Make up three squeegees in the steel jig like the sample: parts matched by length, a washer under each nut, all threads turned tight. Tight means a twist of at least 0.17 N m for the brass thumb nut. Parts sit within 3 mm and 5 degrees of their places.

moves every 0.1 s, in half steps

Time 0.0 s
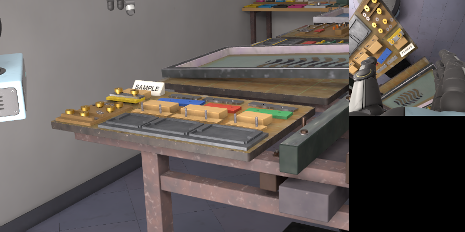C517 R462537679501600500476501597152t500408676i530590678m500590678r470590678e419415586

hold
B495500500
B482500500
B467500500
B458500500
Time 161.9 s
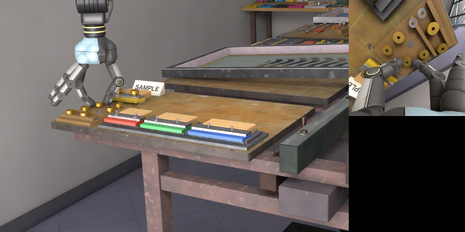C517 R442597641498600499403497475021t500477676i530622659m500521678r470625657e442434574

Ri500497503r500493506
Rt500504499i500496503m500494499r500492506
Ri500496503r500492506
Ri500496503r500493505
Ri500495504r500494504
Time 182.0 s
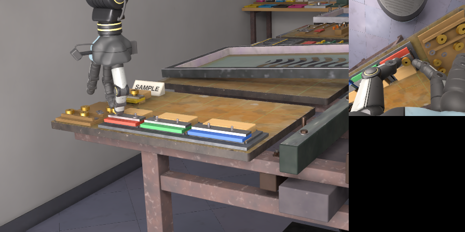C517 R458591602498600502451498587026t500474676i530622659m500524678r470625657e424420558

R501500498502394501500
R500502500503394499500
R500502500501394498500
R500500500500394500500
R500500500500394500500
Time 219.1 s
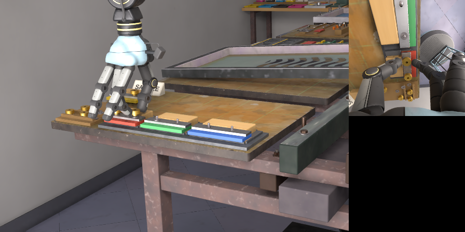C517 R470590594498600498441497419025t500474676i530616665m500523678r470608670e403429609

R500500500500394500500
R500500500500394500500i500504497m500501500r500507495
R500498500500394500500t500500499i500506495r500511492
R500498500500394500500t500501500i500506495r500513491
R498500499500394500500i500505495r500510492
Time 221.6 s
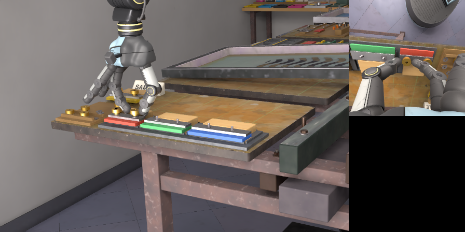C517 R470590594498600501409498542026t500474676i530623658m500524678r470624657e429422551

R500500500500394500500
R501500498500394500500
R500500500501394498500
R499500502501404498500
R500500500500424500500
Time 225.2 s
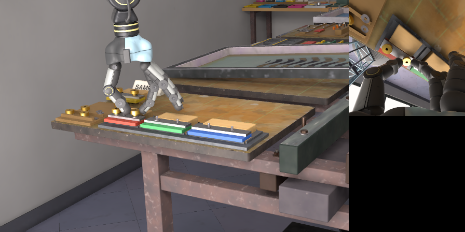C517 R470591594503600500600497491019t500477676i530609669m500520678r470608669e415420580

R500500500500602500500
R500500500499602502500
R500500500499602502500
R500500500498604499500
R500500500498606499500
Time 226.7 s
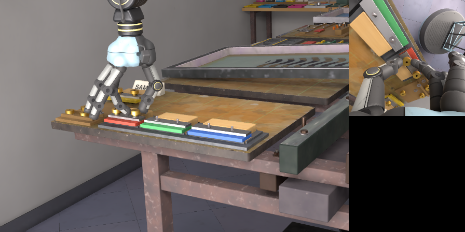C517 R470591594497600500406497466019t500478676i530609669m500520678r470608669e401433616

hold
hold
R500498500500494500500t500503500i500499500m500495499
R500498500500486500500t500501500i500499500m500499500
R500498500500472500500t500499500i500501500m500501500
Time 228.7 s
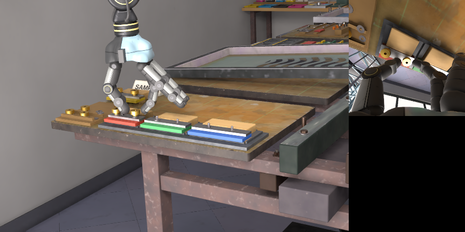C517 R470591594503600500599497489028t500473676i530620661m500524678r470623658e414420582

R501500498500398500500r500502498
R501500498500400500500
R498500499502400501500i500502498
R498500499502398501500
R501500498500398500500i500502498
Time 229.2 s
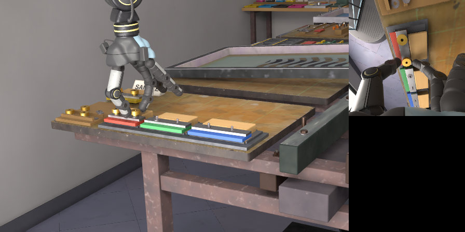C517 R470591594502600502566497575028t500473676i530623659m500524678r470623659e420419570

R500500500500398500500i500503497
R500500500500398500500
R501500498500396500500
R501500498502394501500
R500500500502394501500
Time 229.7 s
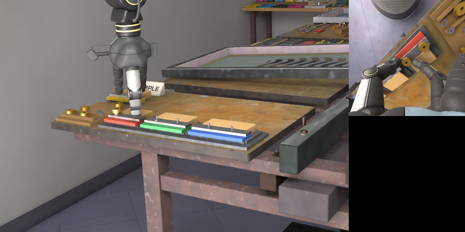C517 R470591594499600503475497597028t500473676i530622659m500524678r470623659e425421559

R500500500500394500500
R500500500500394500500e519508467
R500500500500394500500
R500500500503392499500
R500500500503390499500
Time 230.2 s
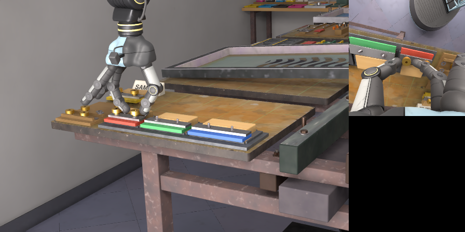C517 R470591594498600501405497531028t500473676i530622659m500524678r470623659e431423549

R500500500500390500500
R500500500500392500500
R500500500500410500500
R500500500501430498500
R499500502501458498500
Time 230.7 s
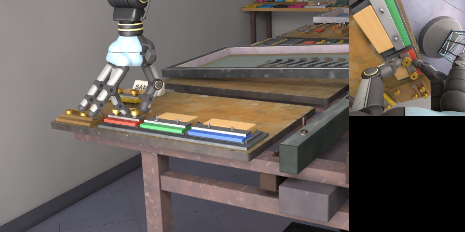C517 R470591594498600499416498445028t500473676i530622659m500524678r470623659e437427539

hold
hold
R501500498499508502500t500501500i500502498r500502498
R501502498499514502500t500505500m500496500
R500502500500528500500t500506500
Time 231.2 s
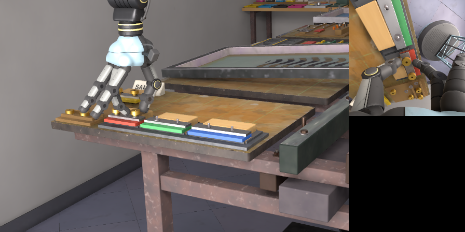C517 R470591594497600498418497443026t500474676i530622660m500524678r470622659e437427538

R500500500500544500500m500496500
R500498500500570500500t500500499m500496500
R500500500500594500500t500503499i500502498m500497499r500501499
R498500499500606500500t500504498i500499501m500496498r500498501e475484546
R500500500500608500500t500505499i500497502m500495498r500496503
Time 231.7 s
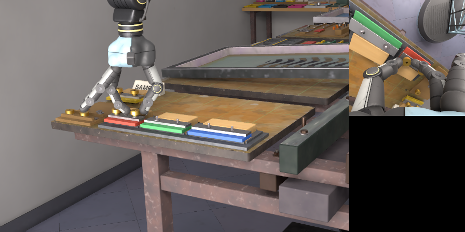C517 R470591594497600501401497510020t500477676i530620661m500521678r470620661e433424546

R500498500499606502500i500497503r500497502
R500498500499606502500i500497502m500496499r500499500
R500500500499606502500i500495504
R500500500500606500500i500495504
R498500499500606500500
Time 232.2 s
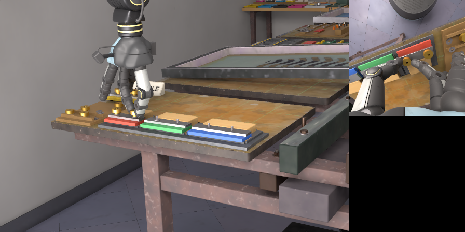C517 R470591594498600503455497589020t500478676i530614666m500521678r470610669e427421556

R500500500498608499500
R500500500497606501500i500501499r500505496
R499498502499604502500
R500498500500604500500
R500500500500602500500i500498501
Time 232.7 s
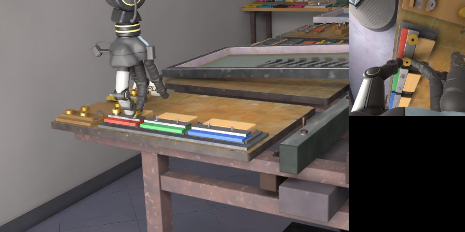C517 R470591594501600503550497587020t500478676i530614666m500521678r470610669e421420567

R499500502500602500500
R500500500500602500500i500496502
R500500500497602501500i500496502
R500500500497602501500
R500500500500602500500
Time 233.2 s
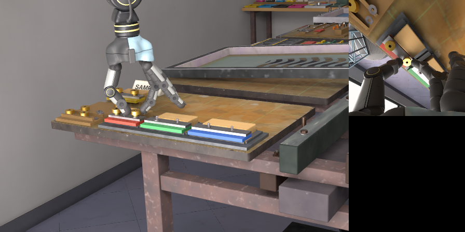C517 R470591594502600500600498509020t500478676i530608669m500521678r470610669e416420578

R500498500500602500500
R500500500500600500500
R500500500498600499500e476510553
R500500500498602499500
R500500500500606500500
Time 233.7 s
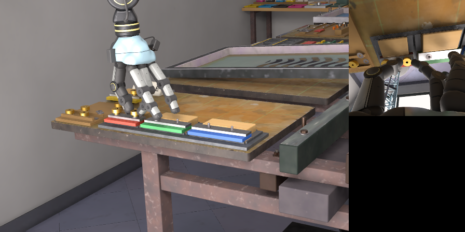C517 R470591594502600498565498424020t500478676i530608669m500521678r470610669e411422591

R500500500500606500500
R500500500500606500500
R500500500498606499500
R500500500497606501500
R500500500499606502500
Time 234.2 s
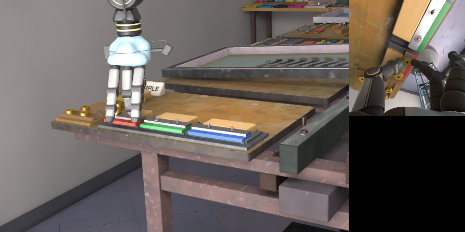C517 R470591594499600498472497404020t500478676i530608669m500521678r470610669e406426604

R500500500500606500500
R500500500500604500500
R500500500500590500500e480526548
R501500498500570500500
R501498498500544500500
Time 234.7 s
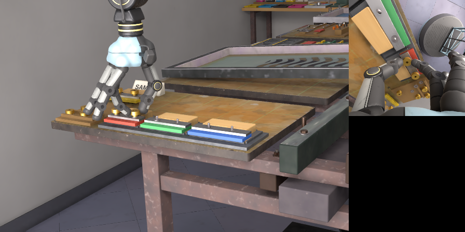C517 R470591594497600499409497460020t500478676i530608669m500521678r470610669e401433616

R500500500500518500500
R500500500t500503499m500494498
hold
hold
R500498500500496500500t500501499m500497499r500503498
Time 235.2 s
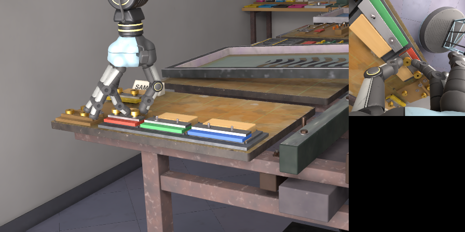C517 R470591594497600500406497467020t500478676i530608669m500521678r470610669e401433617

R500498500500492500500t500499500m500501500r500501500
R500498500500480500500
R500498500500464500500t500499500m500501500
R498500499500440500500t500499500m500501500r500498501
R499500497500416500500t500498500m500502500r500497502
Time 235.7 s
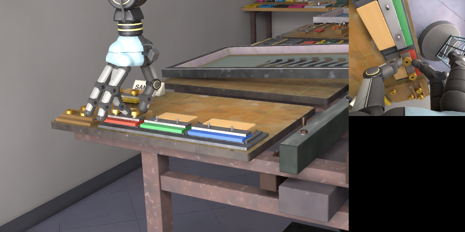C517 R470591594498600499424497435023t500476676i530608669m500523678r470609669e402431613

R500500500500402500500t500498500r500497502
R500500500500396500500t500498500m500501500
R500498500500394500500
R500498500500394500500i500508495r500509493
R498500499500394500500i500511492r500514490
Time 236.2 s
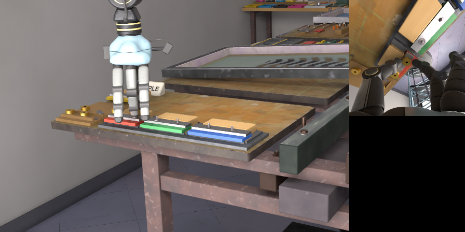C517 R470590594500600497501497400026t500474676i530610668m500524678r470609669e407425600

R498500499500394500500i500512492r500514489
R499500497502394501500i500509493r500509493
R501498498502394501500i500506495r500505496
R501500498500396500500
R499500502500398500500i500505496r500501499
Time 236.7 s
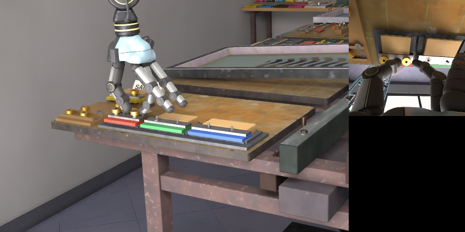C517 R470591594502600498589497454027t500474676i530621661m500524678r470624658e412421587

R500500500502398501500
R501498498502400501500i500503497
R501498498502400501500r500502498
R500500500500398500500
R500500500500398500500
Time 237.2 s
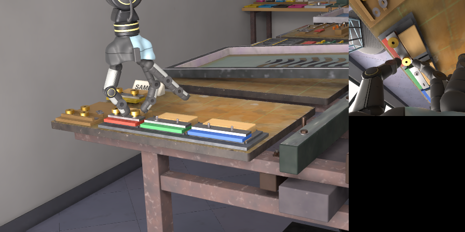C517 R470591594502600501588498547027t500474676i530624657m500524678r470623659e417420575

R498500499502398501500e519498463
R498500499502398501500
R501500498502398501500
R501500498500398500500
R501500498500398500500
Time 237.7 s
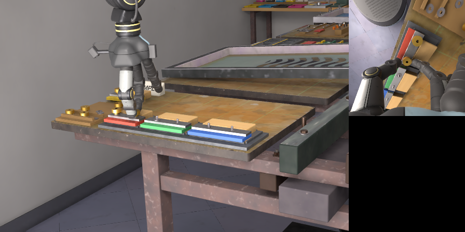C517 R470590594500600502513498599027t500474676i530624657m500524678r470623659e422420565

R500500500502396501500
R502500501502394501500
R501500498503394499500
R500500500501394498500
R500500500500394500500
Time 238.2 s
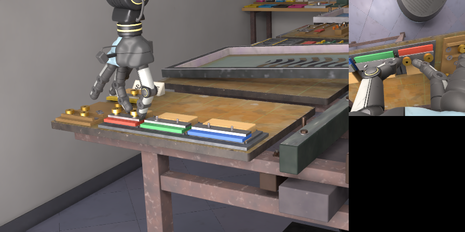C517 R470590594498600502424498565027t500474676i530624657m500524678r470623659e428422554

R500500500500392500500
R500500500502390501500
R498502499502390501500e523512464
R500502500501392498500
R499500502501402498500
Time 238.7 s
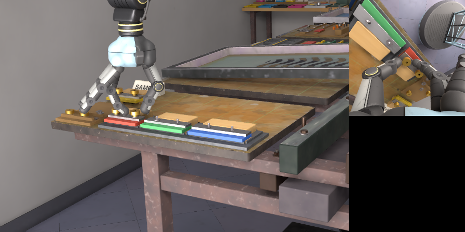C517 R470591594498600499405497469027t500474676i530624657m500524678r470623659e434425544

R500498500500422500500
R501500498500446500500
R499500502500474500500
R499500502
hold
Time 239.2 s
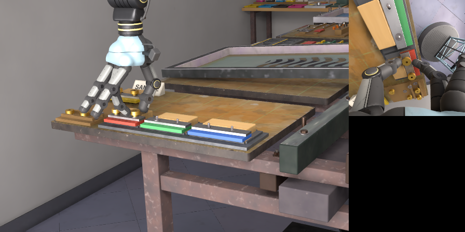C517 R470591594498600498420497440027t500474676i530624657m500524678r470623659e437427539

hold
hold
R498500499500506500500t500502500m500499500r500502498
R498500499500514500500t500506500m500495500
R500500500500528500500
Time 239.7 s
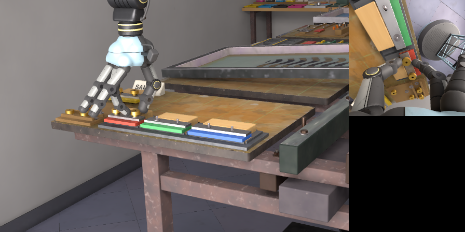C517 R470591594498600498416497446022t500476676i530624657m500522678r470622659e436426540

R500500500500544500500t500501500m500495500
R500500500500570500500t500503498i500498502m500497498r500501499
R500500500500594500500t500503498i500493506m500496498r500498501
R500500500500608500500t500506498i500493506m500494498r500497503
R500500500500610500500i500492506r500497502
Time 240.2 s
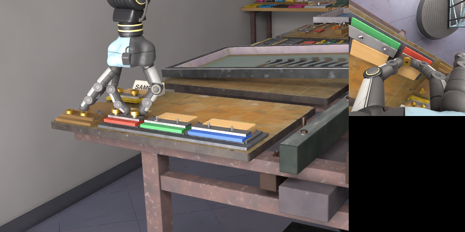C517 R470591594498600501402497521019t500478676i530618662m500520678r470617663e432424547

R500498500499610502500i500493505r500499501
R500500500499608502500i500493505r500498501
R500500500500608500500i500493504r500496503
R500498500500606500500
R500500500499606502500t500504499i500497502r500496503
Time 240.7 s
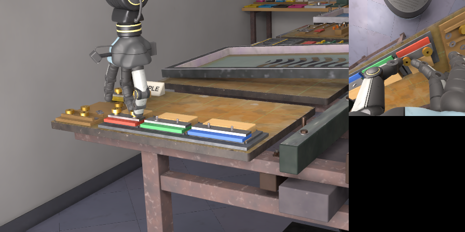C517 R470591594499600503466497594019t500478676i530608669m500520678r470613666e426421557

R500500500499606502500
R500500500498606499500
R500500500498604499500
R500500500500602500500
R500500500500602500500
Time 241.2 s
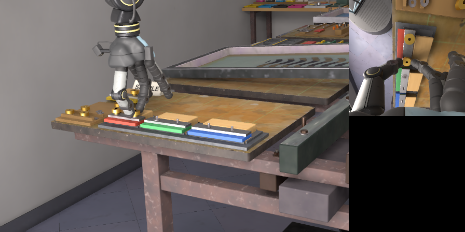C517 R470591594502600503559497581019t500478676i530608669m500520678r470611668e421420567

R500500500500602500500
R500500500499602502500
R500500500499602502500
R500500500500602500500
R500500500498602499500
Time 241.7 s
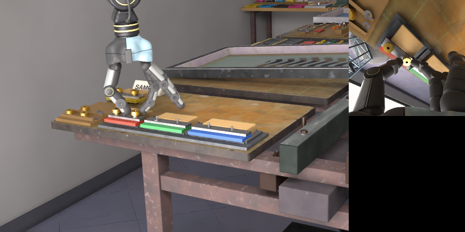C517 R470591594502600501600498498019t500478676i530608669m500520678r470611668e416420578

R500500500498602499500
R500500500500602500500e476508553
R500500500500602500500
R500500500500602500500
R500500500500604500500
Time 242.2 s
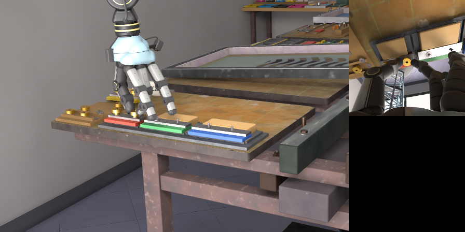C517 R470591594501600499555498417019t500478676i530608669m500520678r470611668e410422591

R500500500500606500500
R500500500497606501500
R500500500499606502500
R500500500500608500500
R500500500500606500500
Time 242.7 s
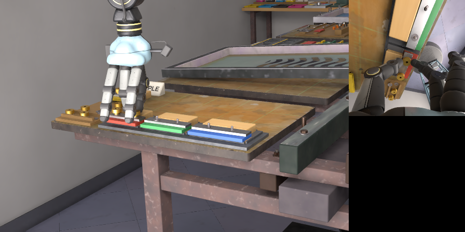C517 R470591594499600498460498409019t500478676i530608669m500520678r470611668e405427604

R500500500498604499500
R500500500500602500500
R500500500500588500500
R501500498500570500500
R500500500500542500500
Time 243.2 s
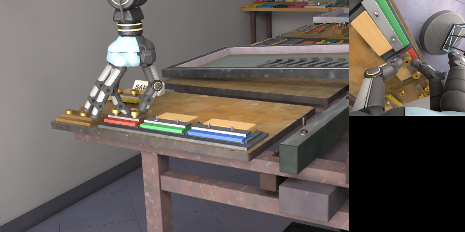C517 R470591594498600500406498465019t500478676i530608669m500520678r470611668e401432616

R500500500500516500500
hold
hold
R500500500500494500500t500502499m500496498
R500500500500486500500t500501500m500499500
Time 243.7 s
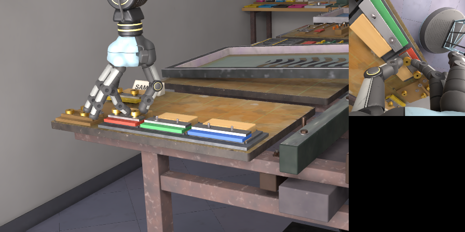C517 R470591594498600499406498465019t500478676i530608669m500521678r470611668e401433617

R500500500500472500500t500499500m500501500
R500500500500456500500
R501500498500430500500t500499500m500501500
R499500497500406500500t500498500m500501500
R499498497500396500500t500496500m500503500
